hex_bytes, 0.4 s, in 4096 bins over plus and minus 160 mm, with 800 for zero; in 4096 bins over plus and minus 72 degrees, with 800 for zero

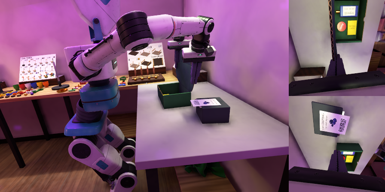R 223 194 722, 0 91 40, -100 -3 6, 2. L 208 165 1039, -5 99 13, -98 -3 -17, 2. Base. Camera 1170, -3 32 95, 99 10 0

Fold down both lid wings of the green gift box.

78C9E48409C07DCB7AFF286B97A7F97AD81D424FF7800800800
